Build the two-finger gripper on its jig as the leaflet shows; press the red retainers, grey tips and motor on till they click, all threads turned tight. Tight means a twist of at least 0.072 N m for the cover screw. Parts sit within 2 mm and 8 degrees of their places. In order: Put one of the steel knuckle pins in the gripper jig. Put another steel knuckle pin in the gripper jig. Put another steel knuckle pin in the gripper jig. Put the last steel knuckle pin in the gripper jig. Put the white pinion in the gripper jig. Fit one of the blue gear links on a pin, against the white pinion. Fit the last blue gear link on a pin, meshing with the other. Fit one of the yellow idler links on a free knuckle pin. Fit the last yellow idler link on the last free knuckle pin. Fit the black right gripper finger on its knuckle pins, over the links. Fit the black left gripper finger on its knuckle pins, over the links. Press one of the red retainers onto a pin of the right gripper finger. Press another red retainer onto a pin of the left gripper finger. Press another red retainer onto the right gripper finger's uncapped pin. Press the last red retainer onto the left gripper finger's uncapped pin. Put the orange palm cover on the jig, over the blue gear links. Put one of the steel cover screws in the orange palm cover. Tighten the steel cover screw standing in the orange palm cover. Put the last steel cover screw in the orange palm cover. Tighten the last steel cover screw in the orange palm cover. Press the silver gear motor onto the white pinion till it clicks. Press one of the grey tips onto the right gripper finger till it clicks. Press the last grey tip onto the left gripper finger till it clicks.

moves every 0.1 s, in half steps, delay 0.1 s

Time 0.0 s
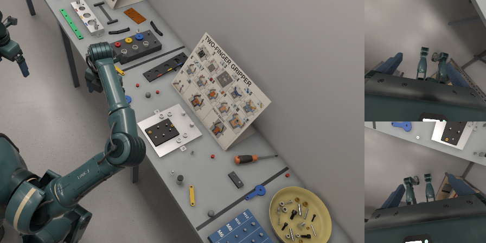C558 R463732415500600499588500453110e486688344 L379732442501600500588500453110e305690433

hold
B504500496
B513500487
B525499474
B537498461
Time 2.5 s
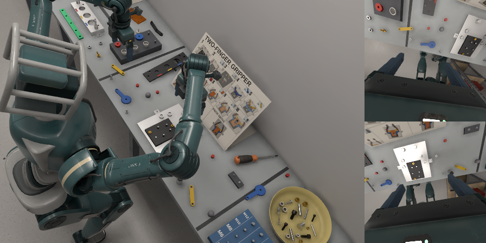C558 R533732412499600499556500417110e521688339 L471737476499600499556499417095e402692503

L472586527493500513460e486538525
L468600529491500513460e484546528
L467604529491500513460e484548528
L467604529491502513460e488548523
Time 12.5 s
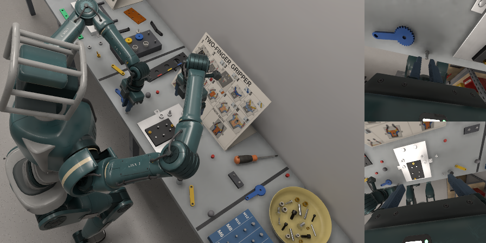C558 R533732412499600499556500417110e521688339 L476792446476596484554500416020e438713501

L502524500
L500520500
L500516500
hold
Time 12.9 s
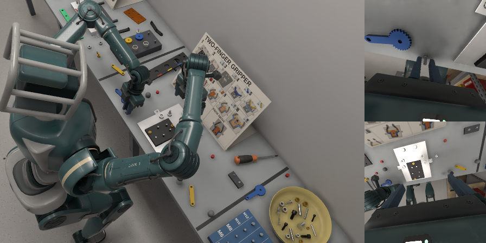C558 R533732412499600499556500417110e521688339 L477797446476596484554500416020e439716501

L500502500
L500500500500500500480
hold
hold
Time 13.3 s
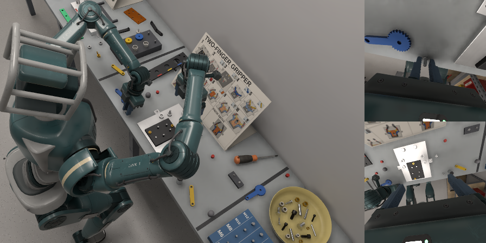C558 R533732412499600499556500417110e521688339 L477797446476596484554500416011e439716501

hold
hold
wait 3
L500482500
L502464500
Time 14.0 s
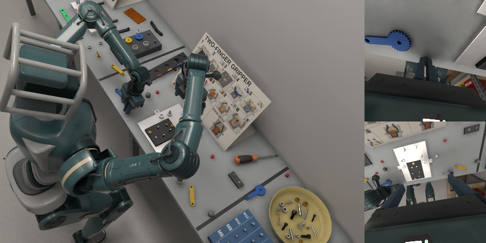C558 R533732412499600499556500417110e521688339 L477797446476596484554500416006e438715502

L514460499e499476492
L534464495
L570478492
L601492489
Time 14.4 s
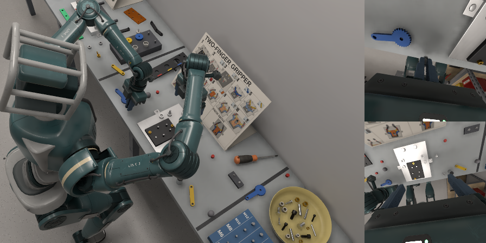C558 R533732412499600499556500417110e521688339 L482788445476596484554500416006e442713498

L613500486
L609502488500500498500
L593502489e553520443
L574502491e542518450
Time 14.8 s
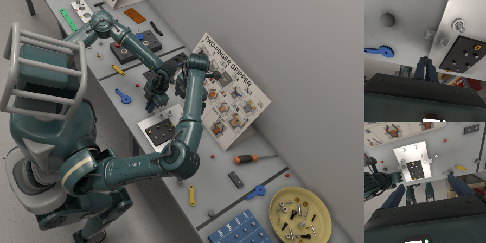C558 R533732412499600499556500417110e521688339 L506788443476596484554500416006e457718485

L548508496500500498500e525514468
L524512500
L510508499
hold
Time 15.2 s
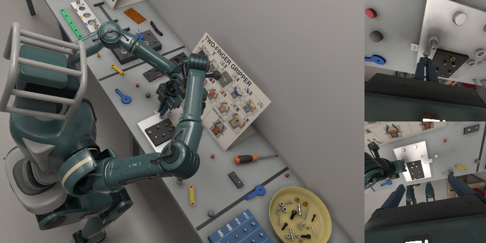C558 R533732412499600499556500417110e521688339 L515790442476596484554500416006e461721480

hold
hold
L500500502
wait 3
L500502500
L500506502
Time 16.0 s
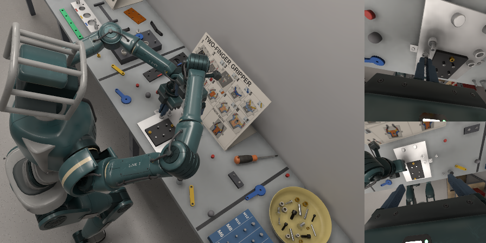C558 R533732412499600499556500417110e521688339 L515790442476596484554500416006e461721480

L500508502
L500508500
L500508500
L500508500
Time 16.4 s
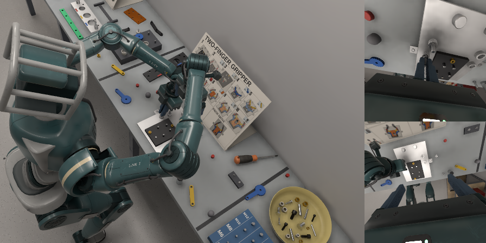C558 R533732412499600499556500417110e521688339 L515792442476596484554500416006e461722480

L500508500
L500508500
hold
L500502500
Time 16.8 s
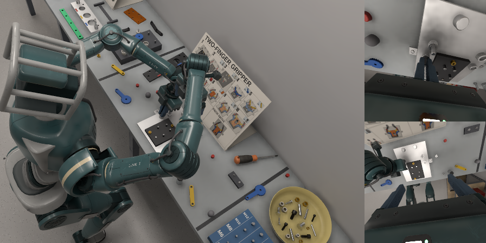C558 R533732412499600499556500417110e521688339 L515793442476596484554500416006e461723480

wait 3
L500502500500500500510
L500502500500500500507
hold
hold
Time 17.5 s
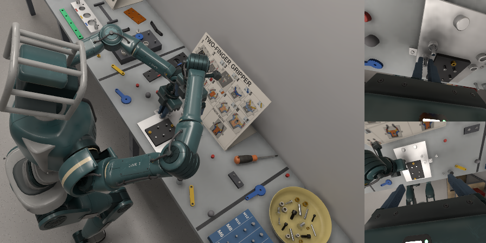C558 R533732412499600499556500417110e521688339 L515793442476596484554500416013e461723480

R500502498500500500460 L500494500
R497518488498500502460 L500472500
R496540474497500506460 L496450500
R492566455495500509460 L482452502502500498500
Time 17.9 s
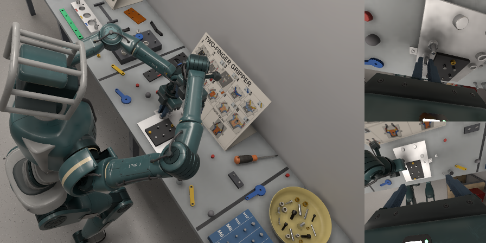C558 R533734410498600498556500417091e522690336 L515789442476596484554500416013e460720481

R489586441493502511460e516538450 L464468503505500493500
R488596433491502513460e513542447 L438476508511500487500
R486600431489500515460e513546449 L413478510512500481500
R486602431489500513460e512548451 L405478511512500481500
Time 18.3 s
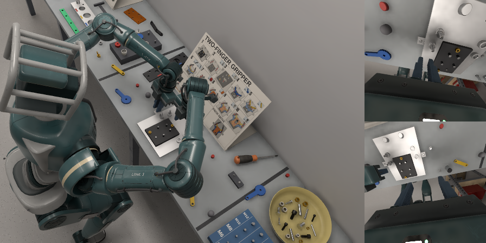C558 R530754397489599493555500417055e526700325 L504782443484598490554500416013e449710490

R488600431491502513500e510552453 L409480510512500483500
R488596433491502513500 L424484509511500485500
R488590439491500513500e509560461 L440486505509500487500
R491574451493500511500e505554469 L460490504505500491500
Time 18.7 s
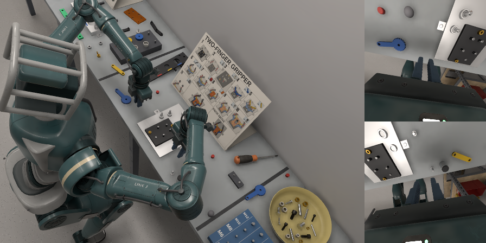C558 R527775382479597486555499416020e528712315 L486778445498600498554500416013e435700497

R495558462495500507500e502542478 L476494504504500496500
R496542480e503532488
R497528494e504520496 L498500500
R500514500e502508498
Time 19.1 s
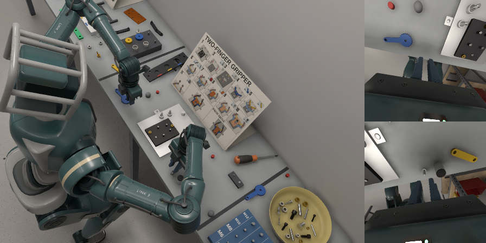C558 R526787375475595483555499417020e528719312 L481777445501600500554500416013e432699498

Re502506502
hold
L500500500
hold
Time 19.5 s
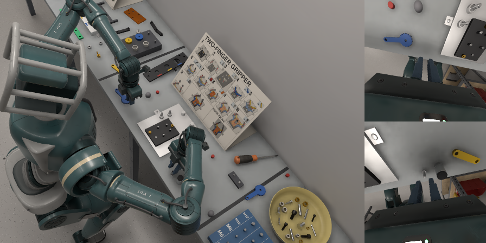C558 R526788375475595483555499416020e529720312 L481777445501600500554500416013e433699498

hold
R502512500500500502500
R504526500
R502532500
R500530500
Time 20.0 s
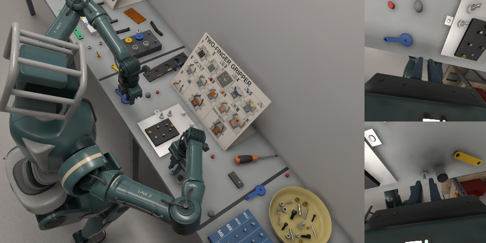C558 R527792375474595483555500416020e529722312 L481777445501600500554500416013e432699498

R500526500
R500520500
R500510500
hold
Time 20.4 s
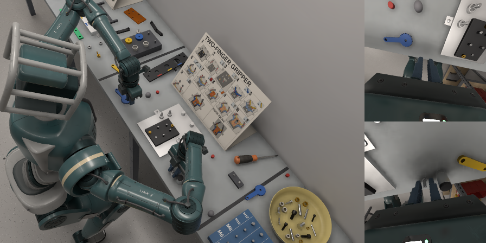C558 R527797375474595483555500416020e530723313 L481777445501600500554500416013e432699498

hold
R500500500500500500480
hold
hold
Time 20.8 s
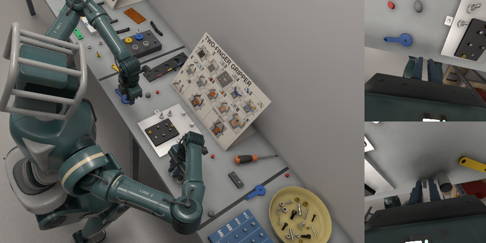C558 R527797375474595483555500416009e530723313 L481777445501600500554500416013e432699498

hold
hold
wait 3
R500482500
R500466502
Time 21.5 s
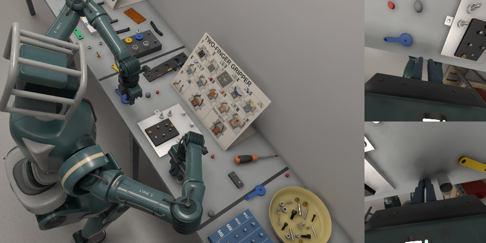C558 R527797375474595483555500416007e530723313 L481777445501600500554500416013e432699498

R501460514e499478506
R505464532
R512476565
R517492595
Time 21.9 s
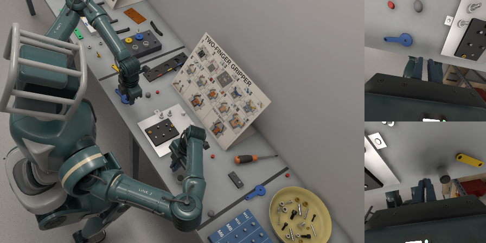C558 R528788383474595483555500416007e532718320 L481777445501600500554500416013e432699497

R518500607
R518502605
R516502587e508494588
R512500567
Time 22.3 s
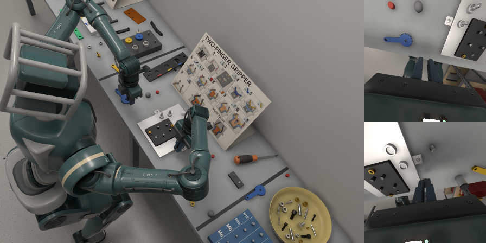C558 R531788403474595482555499417007e536717342 L481777445501600500554500416013e432699497

R508500545
R505500528
R503500514
hold
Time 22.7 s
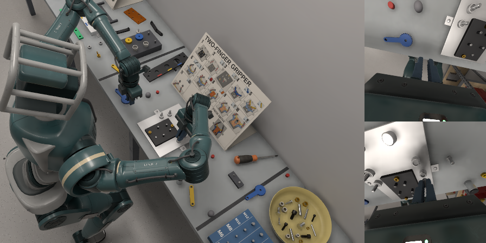C558 R533788412474595483555500416007e536717349 L481777445501600500554500416013e432699497

hold
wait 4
R500502500
R502506500
R502510500
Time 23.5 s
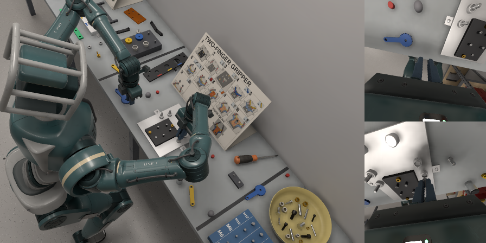C558 R533789412474595483555500416007e536718349 L481777445501600500554500416013e432699498

R502512500
R502512500
R500510500
R500508500
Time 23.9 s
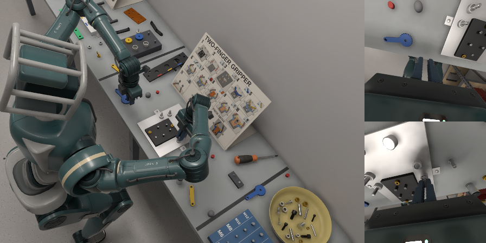C558 R533791412474595483555500416007e536719349 L481777445501600500554500416013e432699498

R500506500
R500506500
R500510500
R500508500
